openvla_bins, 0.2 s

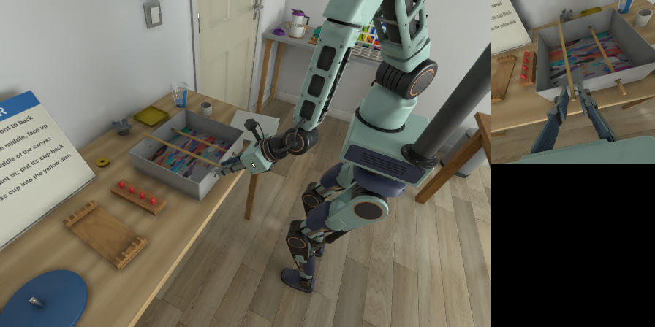R -65 13 760, -69 26 68, 43 -61 67, 24. Base. Camera 641, 9 -71 -70

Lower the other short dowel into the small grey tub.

128 128 128 128 128 128 45 128 128 128
